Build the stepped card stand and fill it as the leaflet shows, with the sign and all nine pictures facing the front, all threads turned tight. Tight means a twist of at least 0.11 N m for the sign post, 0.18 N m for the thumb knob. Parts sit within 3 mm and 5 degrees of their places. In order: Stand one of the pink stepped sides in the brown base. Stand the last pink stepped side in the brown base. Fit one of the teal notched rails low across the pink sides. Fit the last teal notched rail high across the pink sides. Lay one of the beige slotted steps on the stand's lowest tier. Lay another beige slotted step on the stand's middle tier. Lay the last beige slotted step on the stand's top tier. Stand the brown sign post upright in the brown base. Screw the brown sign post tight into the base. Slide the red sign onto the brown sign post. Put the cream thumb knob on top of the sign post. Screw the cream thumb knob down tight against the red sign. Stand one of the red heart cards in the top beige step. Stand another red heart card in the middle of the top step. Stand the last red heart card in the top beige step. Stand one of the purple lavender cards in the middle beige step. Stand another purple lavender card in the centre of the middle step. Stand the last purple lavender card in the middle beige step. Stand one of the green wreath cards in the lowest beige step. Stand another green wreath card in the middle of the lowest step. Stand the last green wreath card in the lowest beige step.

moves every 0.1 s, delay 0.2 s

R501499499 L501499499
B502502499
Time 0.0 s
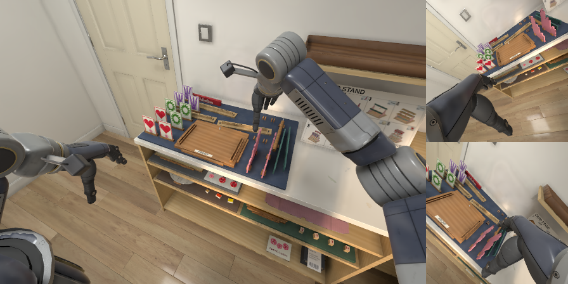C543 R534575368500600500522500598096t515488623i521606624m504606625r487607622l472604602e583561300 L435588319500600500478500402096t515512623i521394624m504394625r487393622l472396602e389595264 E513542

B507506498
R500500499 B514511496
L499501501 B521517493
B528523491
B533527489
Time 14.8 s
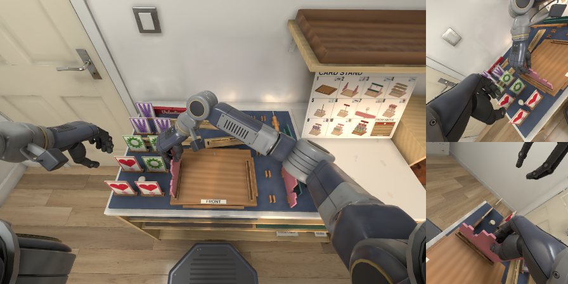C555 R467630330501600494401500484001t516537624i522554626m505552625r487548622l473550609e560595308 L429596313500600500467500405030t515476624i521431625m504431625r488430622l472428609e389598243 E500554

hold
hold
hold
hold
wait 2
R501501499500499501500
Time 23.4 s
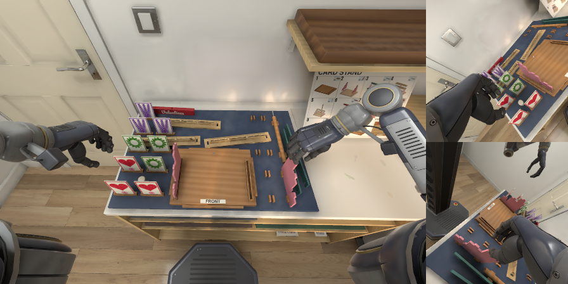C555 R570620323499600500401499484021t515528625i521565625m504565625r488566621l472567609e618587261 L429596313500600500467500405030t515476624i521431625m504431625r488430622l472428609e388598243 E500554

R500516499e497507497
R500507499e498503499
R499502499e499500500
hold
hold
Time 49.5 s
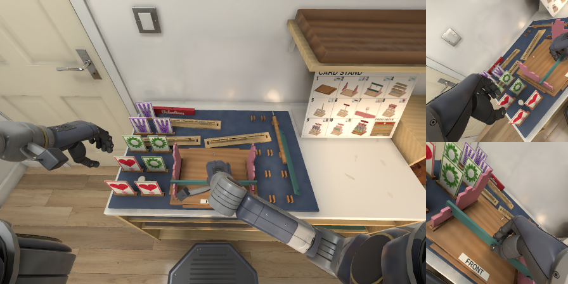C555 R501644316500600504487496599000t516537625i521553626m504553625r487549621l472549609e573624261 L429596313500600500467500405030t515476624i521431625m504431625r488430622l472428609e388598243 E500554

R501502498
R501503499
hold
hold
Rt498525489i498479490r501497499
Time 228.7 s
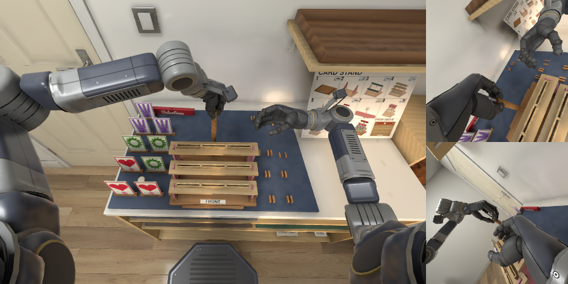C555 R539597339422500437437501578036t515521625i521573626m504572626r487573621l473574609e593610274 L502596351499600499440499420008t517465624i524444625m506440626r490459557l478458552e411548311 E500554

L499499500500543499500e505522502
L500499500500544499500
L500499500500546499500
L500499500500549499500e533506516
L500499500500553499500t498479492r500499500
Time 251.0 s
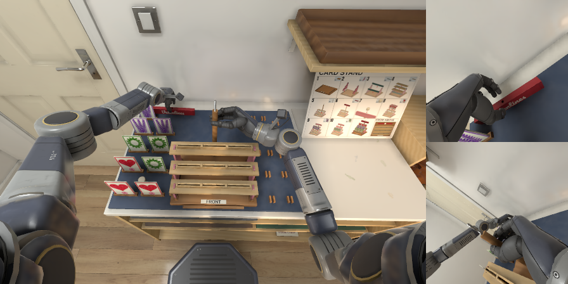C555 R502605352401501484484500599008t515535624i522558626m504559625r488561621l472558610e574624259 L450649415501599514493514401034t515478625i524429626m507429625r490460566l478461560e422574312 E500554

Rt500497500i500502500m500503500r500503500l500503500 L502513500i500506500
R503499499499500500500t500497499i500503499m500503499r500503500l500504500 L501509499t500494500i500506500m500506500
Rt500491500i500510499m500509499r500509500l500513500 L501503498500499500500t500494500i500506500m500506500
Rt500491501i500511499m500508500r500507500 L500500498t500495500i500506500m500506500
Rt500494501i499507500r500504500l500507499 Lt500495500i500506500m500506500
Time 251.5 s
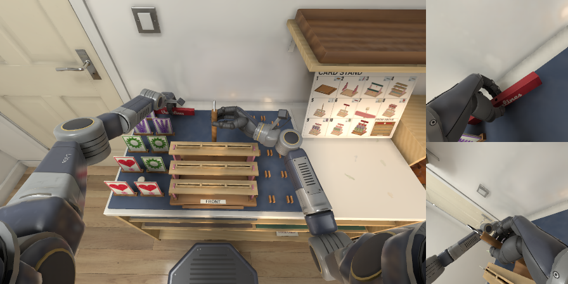C555 R503605352401500485485501599018t515530623i522563626m504564625r488565621l472563610e574624259 L450656416501599514493514401021t515471625i524435626m506435626r490460566l478461560e427580312 E500554

R500500498i499501500m500501500l500502499 Lt500498499i500502499m500501499
R505500499 Lt501489497i499505498m499504498r500500499l501500499
R512500501 Lt502480493i498509497m499508496r500500497l501500497
R520499502501500498500 Lt503475490i498512496m499511495
R526498502501500495500 Lr500500497l501500497
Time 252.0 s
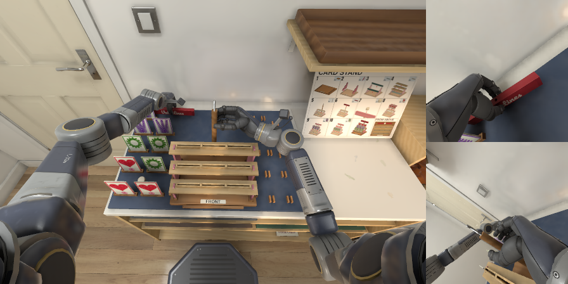C555 R504605352401500484484501599033t515523624i521571625m504570625r488571621l473573609e574624259 L450656416501599514494514401014t515468625i524439626m506439625r490460565l479461559e428580313 E500554

R530497500502499490500 Li498513495m500512495r500500497
R530495496503498485500 Lr500500497l500500498
R529494492503498482500e526488505 L501495498t502477491r500500497l500500498
R529494488503498482500e526488503 L500490498
R528494485503498482500e523489500 L500484498r500499497l500499498
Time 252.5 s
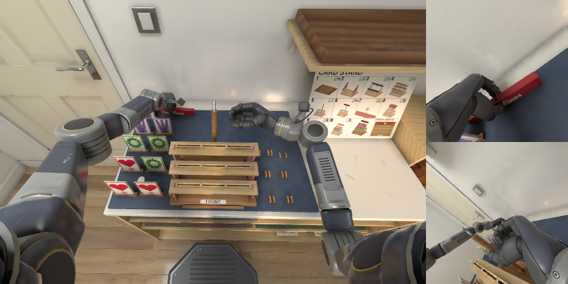C555 R519604352403518483483500599033t515523624i521571625m504570625r488571621l473573609e580621260 L450656416501599514494514401012t515467624i524440625m507439625r490460561l479461555e428580312 E500554

R525493483503498482500 L500481497
R524493481504498482500 L500483498
R523493480504498482500 L500489498t503476491r500499499l500499499
R522493479504498482500 L500494498
R522493478504497482500
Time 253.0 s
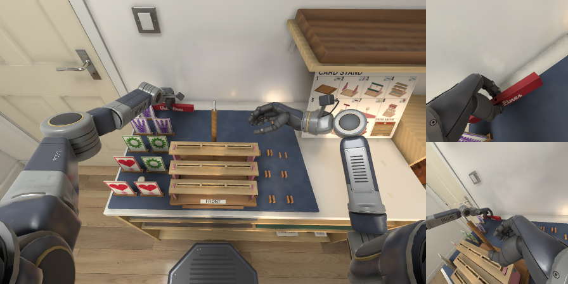C555 R534602343416551483481500598032t515523624i521571625m504570625r488571621l473573609e592616259 L450649416501599514494514401012t515467624i524440625m507439625r490459557l479460552e423576313 E500554

R520493477504497482500 Lr499499499l500499499
R519493476504498483500e518487493
R518493475504498483500e518486491 L500498498
R518494475504498482500
R519494476504498482500
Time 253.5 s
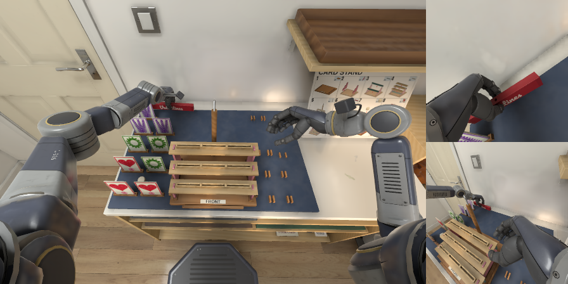C555 R547600331438577486477500597032t515523624i521571625m504570625r488571621l473573609e601610255 L450648416501599514494514401012t515467624i524440625m507439625r490458556l478458551e422575313 E500554

R520494477504498483500
R521494478504498483500
R522495480504498482500
R523495481505498482500 L500499498
R523495481505498483500
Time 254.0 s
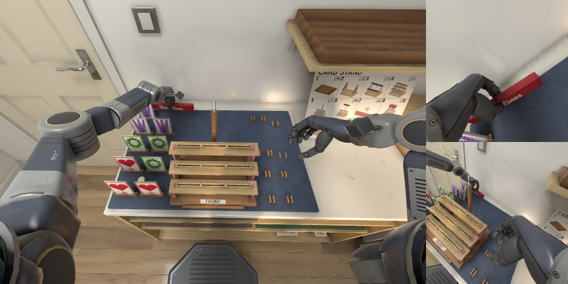C555 R559597319468594491474500597032t515523624i521571625m504570625r488571621l473573609e608603249 L450648416501599514494514401012t515467624i524440625m507439625r490458556l478458551e422575313 E500554

R520496482504498485500e508489486
R516497485503498487500e507490487
R511498490502499491500
R507498493501499494500
hold
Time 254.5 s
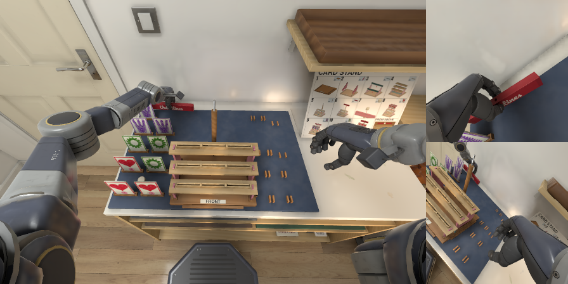C555 R572596311497600499472500596032t515523624i521571625m504570625r488571621l473573609e613598241 L450648416501599514494514401012t515467624i524440625m507439625r490458556l478458551e422575313 E500554

hold
hold
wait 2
L499499499
hold
R500500499 L499499498
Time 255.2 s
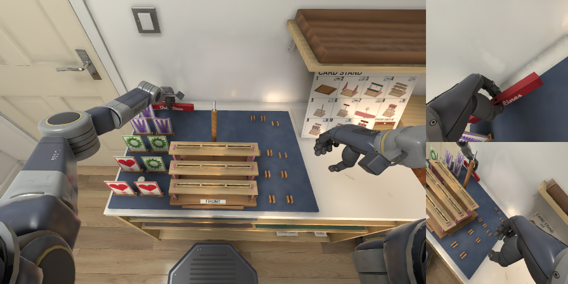C555 R573596310500600499471501596032t515523624i521571625m504570625r488571621l473573609e613597240 L450648416501599514494514401012t515467624i524440625m507439625r490458556l478458551e422575313 E500554

hold
hold
L502493498
L504486497e496489502
L508476494
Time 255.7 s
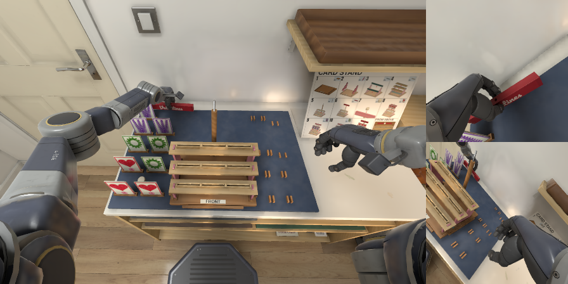C555 R573596310500600499471501596032t515523624i521571625m504570625r488571621l473573609e613597240 L450648416501599514494514401012t515467624i524440625m507439625r490458556l478458551e422575313 E500554

L511467492500499500500
L515459490499499500500
L517453489499499500500e492470501
L519451488e494468501
L520452485499499500500e495470499
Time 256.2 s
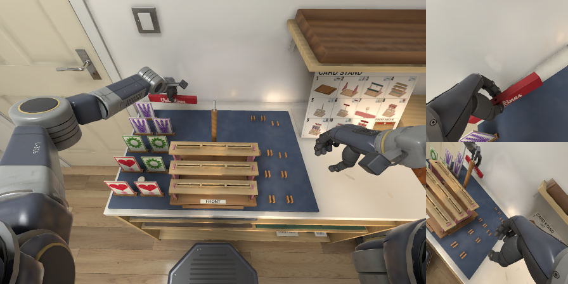C555 R573596310500600499471501596032t515523624i521571625m504570625r488571621l473573609e613597240 L456631412501599513495513401012t515467624i524440625m507439625r490458556l478458551e417565313 E500554

L521455480e496473499
L521457476499499500500e496472497
L521459473e497472496
L523460471499499500500t504476491m499512494r500499500
L523461470
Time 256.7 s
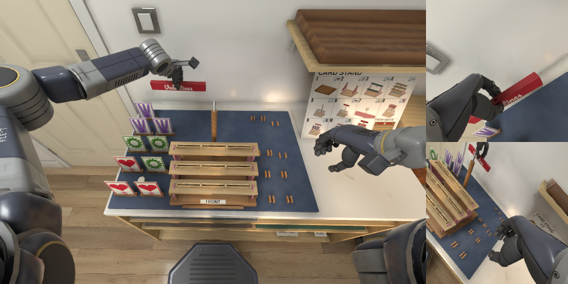C555 R573596310500600499471501596032t515523624i521571625m504570625r488571621l473573609e613597240 L467607402500599513497513401012t515467624i524440625m507439625r490458556l478458551e413548312 E500554

L522462468499499500500
L522463468e504475496
L523464467499499499500e506475496
L524465466e507479497
L524466465e507490500
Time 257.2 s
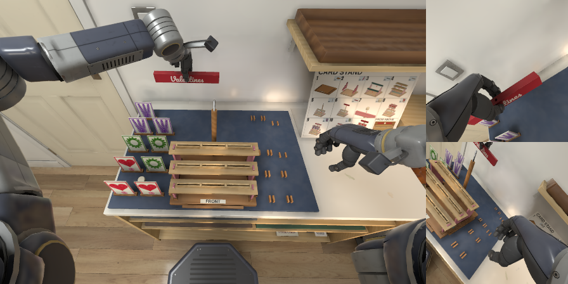C555 R573595310500600499471501596032t515523624i521571625m504570625r488571621l473573609e613597240 L480586386500599512499512401012t515467624i524440625m507440625r490457556l478458551e413534309 E500554

L525469464499500500500e509501505
R499499499 L525473462e512503507
L526480459e515506509
L526489458499500500500e517504509
L522503464e516503508
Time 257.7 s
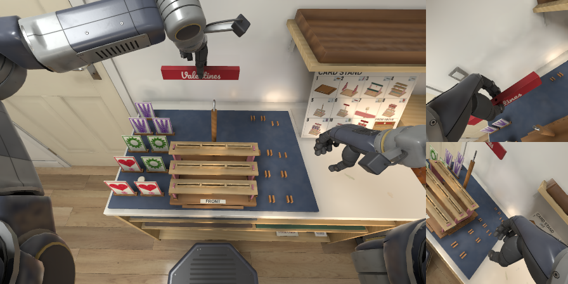C555 R573595310500600499471501596032t515523624i521571625m504570625r488571621l473573609e613597240 L493570366500599512500512401012t516467624i524440625m507440625r490457556l478458551e417528310 E500554

L516513473e512503506
L508516485e506505504
L501513494e502504502
L499507498e500503501
L499502499
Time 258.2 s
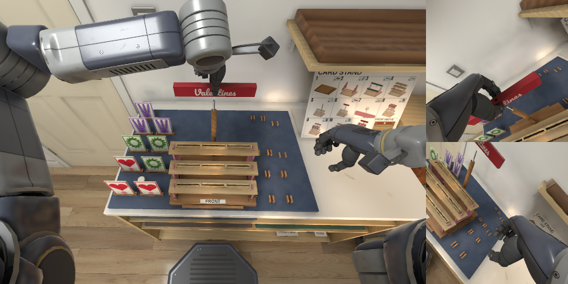C555 R573596310500600499471501596032t515523624i521571625m504570625r488571621l473573609e613597240 L502574352500599511500511401012t516467624i524440625m507440625r490457556l478458551e423530313 E500554

hold
hold
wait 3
Lt502476491m498511495
hold
L498499499
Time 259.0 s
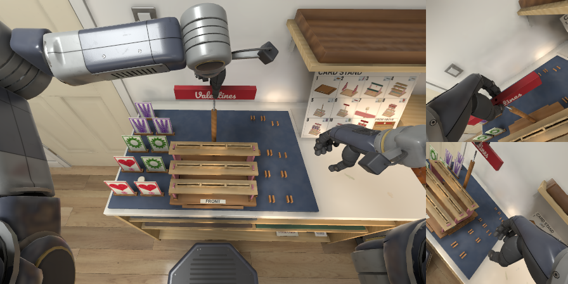C555 R573595310500600499471501596032t515523624i521571625m504570625r488571621l473573609e613597240 L502575352500599511500511401012t516467624i524440625m507440625r490457556l478458551e423531313 E500554

hold
hold
L499500499
hold
hold
L498503499499501500500
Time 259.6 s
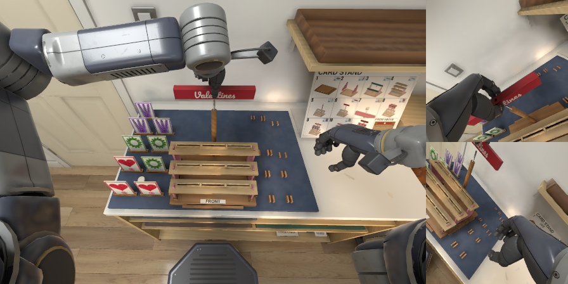C555 R573595310500600499471501596032t515523624i521571625m504570625r488571621l473573609e613597240 L502575352500599511500511401012t515467624i523440625m505440625r490457556l478458551e423531313 E500554

L498506499498502499500
L498506499498501499500
L499505499
L499504499
L499503498
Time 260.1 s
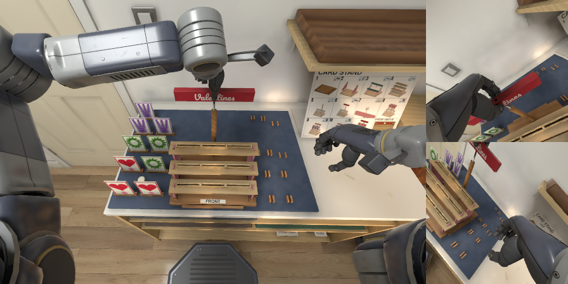C555 R573595310500600499471501596032t515523624i521571625m504570625r488571621l473573609e613597240 L502577352501600508498508400012t515467624i523440625m505440625r490457556l478458551e422533314 E500554

Lt501476491
hold
hold
hold
hold
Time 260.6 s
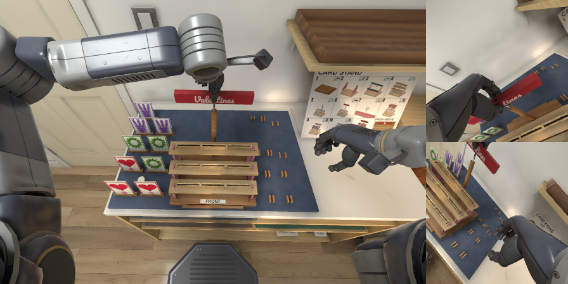C555 R573595310500600499471501596032t515523624i521571625m504570625r488571621l473573609e613597240 L502579352501600508498508400012t514467624i523440625m505440625r490457556l478458551e422534314 E500554

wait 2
L499504499
L499509499500499500500
L499511499
L499511499499499500500
L499511499
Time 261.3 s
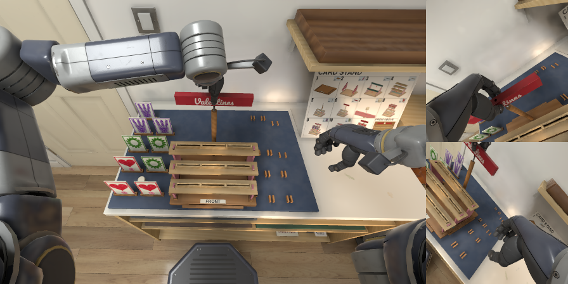C555 R573595310500600499471501596032t515523624i521571625m504570625r488571621l473573609e613597240 L502582352501600508499508400012t514467624i523440625m505440625r490457556l478458551e422535314 E500554

L500510499500499500500
L500508499500499500500e502501501
L499506499
hold
hold
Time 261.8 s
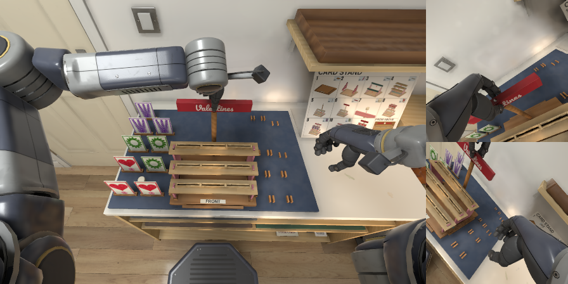C555 R573595310500600499471501596032t515523624i521571625m504570625r488571621l473573609e613597240 L502588352500600507501507400012t514467624i523440625m505440625r490457556l478458551e423538315 E500554

hold
L499500499t501488496i499506498m500505498
Lt499500500i500501500m500501500
Lt500501500i500498500m500499500
Lt500502500i500497500m500497500
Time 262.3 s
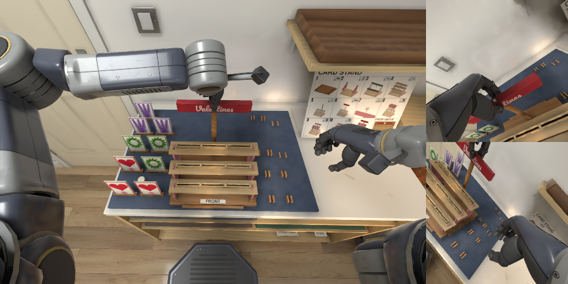C555 R573595310500600499471501596032t515523624i521571625m504570625r488571621l473573609e613597240 L502588352501600507501507400013t514468624i523440625m505439625r490457556l478458551e423538315 E500554

Lt500503500i500496500m500496500
Lt501507500i500493500m500493500r500501502l500501501
Lt501505500r500501504l501502505
Lm501497500l500501503
Lm501499500r500501506l501501505
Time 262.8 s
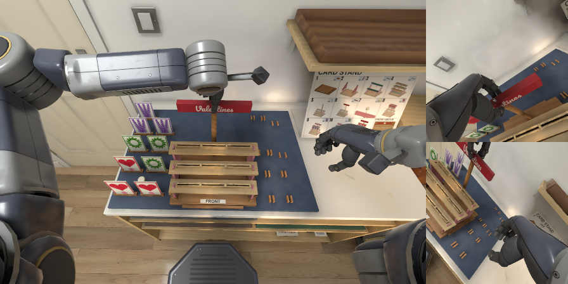C555 R573595310500600499471501596032t515523624i521571625m504570625r488571621l473573609e613597240 L502588352500600507501507400026t514474625i523433625m505433625r490458557l478459552e423538315 E500554

Lt501500500l501501504
Lr500501505
Lr500500502l500500502
Lr500500501
Ll500500501
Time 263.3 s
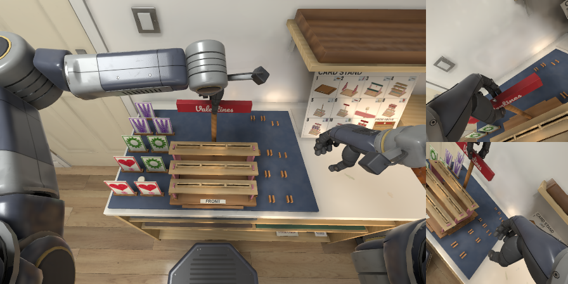C555 R573595310500600499471501596032t515523624i521571625m504570625r488571621l473573609e613597240 L502588352500600507501507400030t515476624i523431625m506431625r490460565l479461558e423538315 E500554

hold
R498499500500500501500 L499496499
R497498502500501502500 L499490499
R495498505499502505500 L498482499t500507500i500492500m500493500
R492497509498502509500 L498472498500502500500
R489496513497503512500 L491467494500507500500e486487491
R487495516496504515500 L477466488500513501500i500499500e469486482
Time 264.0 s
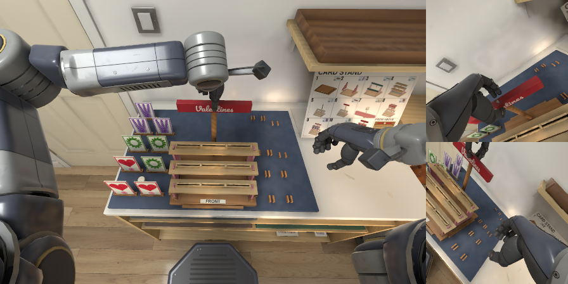C555 R572595312496600498472501596032t515523624i521571625m504570625r488571621l473573609e613597242 L502584353500600507501507400033t515477624i523429625m506429625r490460566l478461559e423536315 E500554

R485495517496504516500 L464475481499517502500
R484495518496504516500 L457490476499519502500
R485495518497504517500 L455504476499519501500
R486496518497505517500 L456515477499519501500e451530462
R486497517497505517500 L459524478500519502500e455536458
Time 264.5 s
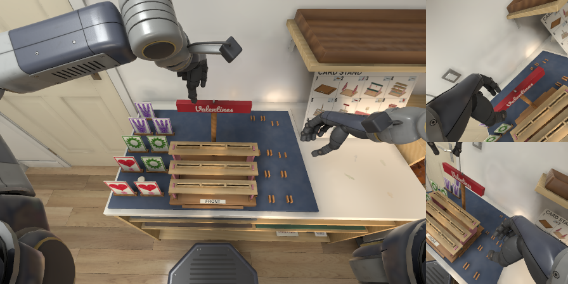C555 R564593321468594492479501598032t515523624i521571625m504570625r488571621l473573609e612599250 L488570345500600506476506403044t515483624i523424625m506424625r490460566l478461559e404534304 E500554

R486496517498504517500 L463530480500519502500e462540456
R486496518498504517500 L466535482500519502500e471542455
R486496518498504517500 L468537485500519502500e478542455
R486497517499505517500 L470539486500519502500e485541455
R486497517499505517500 L471541487501519502500e491539455
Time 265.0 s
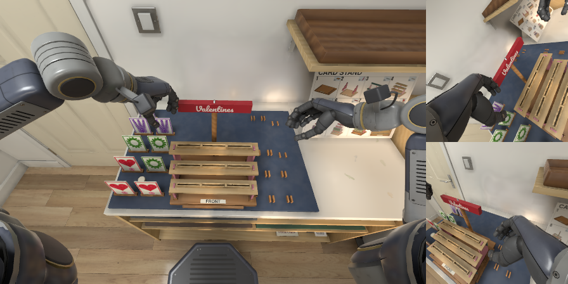C555 R555590331439578491486501599032t515523624i521571625m504570625r488571621l473573609e607604256 L467584334499600507443505418044t515483624i523424625m506424625r490460566l478461559e381554281 E500554

R486497517499504517500 L472542488501519502500e496533459
R486497517499504517500 L473542489501519503500
R486497517499505517500 L474542490501519503500
R486497517499505517500 L475543491501519502500
R486498515500504516500e485510500 L476543491501519502500
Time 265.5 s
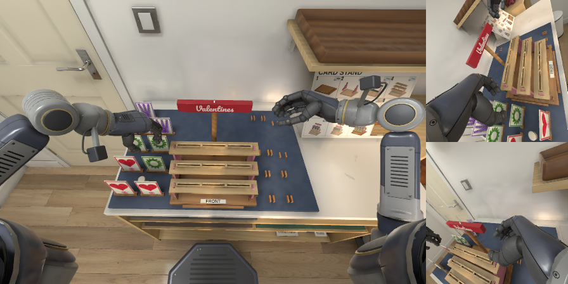C555 R547588342416554495494501600032t515523624i521571625m504570625r488571621l473573609e599611259 L451607328498600508418503444044t515483624i523424625m506424625r490460566l478461559e377574257 E500554

R488498513501504514500 L476542491502519502500
R491498510500503510500 L478542492502520502500e506513490
R494498506500502507500 L480542493502520502500e505510497
R497499503 L483540495501518502500e505510502
L488536497501516501500e505510507
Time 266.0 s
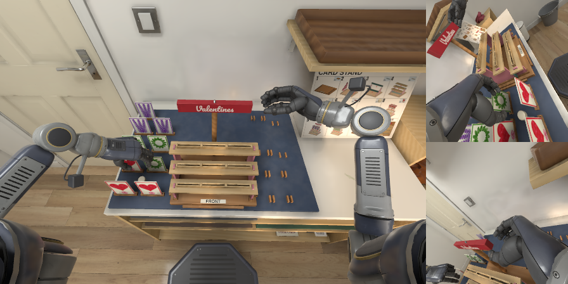C555 R539586350404529501501501600032t515523624i521571625m504570625r488571621l473573609e591616259 L438631324499599512403502477044t515483624i523424625m506424625r490460566l478461559e381586246 E500554

L494528499501512501500e504508508
L498519500501506501500e503506505
R501499498500500501500 L500511500
hold
hold
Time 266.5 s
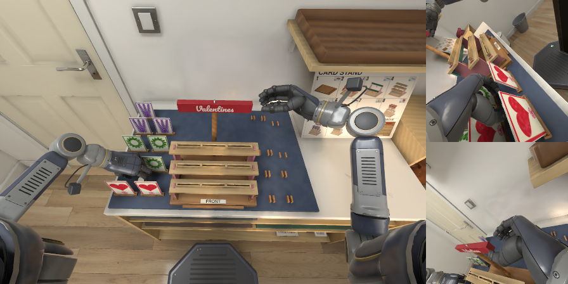C555 R538585351404527502502501600032t515523624i521571625m504570625r488571621l473573609e590617259 L432649323500599513400500502044t515483624i523424625m506424625r490460566l478461559e383590247 E500554

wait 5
R501500499 L501499499
hold
hold
R501499499
hold
L501500499
L501503499
L502507498
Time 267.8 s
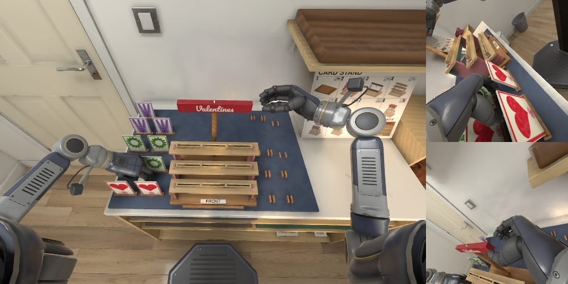C555 R539585352403526502502501600032t515523624i521571625m504570625r488571621l473573609e590617259 L432650323500599514400500502044t515483624i523424625m506424625r490460566l478461559e383591248 E500554

L502512498
L501516499t500495500i500504500m500504500
L501514500t500494500i500505500m500505500
L501509500i500505500m500505500
L501504499t500495500i500505500m500505500
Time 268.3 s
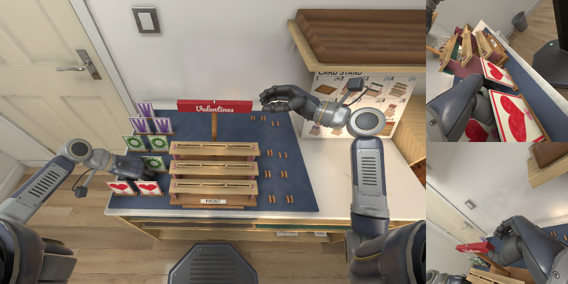C555 R539585352403526502502501600032t515523624i521571625m504570625r488571621l473573609e590617259 L433655323500599514400500502042t515482624i523425625m506425625r490460566l478461559e385593248 E500554

L500501499t500496500i500505500m500505500
Lt500496500i500505500m500505500
Lt500496500i500505500m500505500
Lt500495500i500505500m500502500
Lt500501500i500505500m500499500
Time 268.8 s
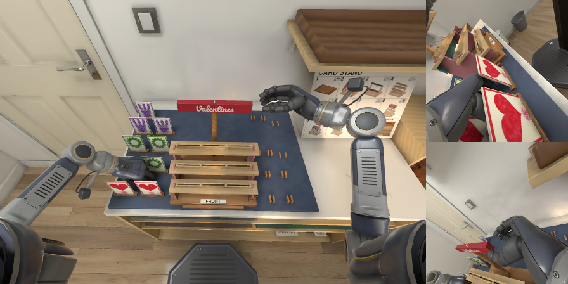C555 R539585352403526502502501600032t515523624i521571625m504570625r488571621l473573609e590617259 L433658323500599514400500502026t515474625i523434625m506433625r490460566l478461559e386595248 E500554

Li500505500
Lt500497499i500501499m500502499
Lt501490498i500501499m500504499l501500499
Lt501489498m500504499r500500497l501500497
L500496499t500490498i499503499m500505499
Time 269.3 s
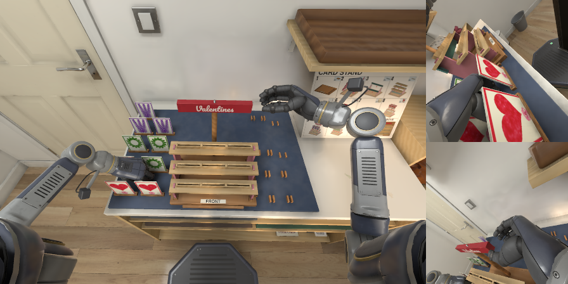C555 R539585352403526502502501600032t515523624i521571625m504570625r488571621l473573609e590617259 L433658323500599514400500502023t515474625i524440625m506434625r490460566l478461559e386595248 E500554

L500492499t500490498i499505499m500506498r500500497l500500497
L501486499m500507498r500500497l500500498
L501482499t501489497l501499498e495491502
L500485499r500500497l501499498e495491502
L500490499t501488497l500499498
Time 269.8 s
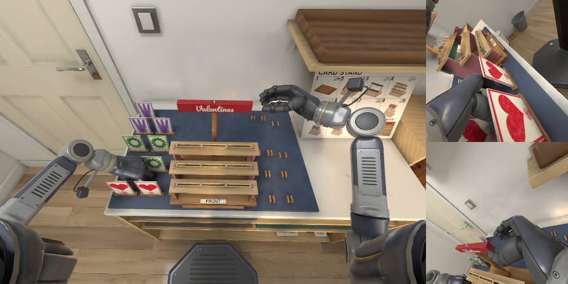C555 R539585351403526502502501600032t515523624i521571625m504570625r488571621l473573609e590617259 L433655323500599514400500502020t515471625i523439625m507434626r490460562l479461556e385593248 E500554

L500495499m499507497r500499497l500500498
Ll500500498
Li499505498r500499498l500499498
Lr500499499
Lt500487496m500507497
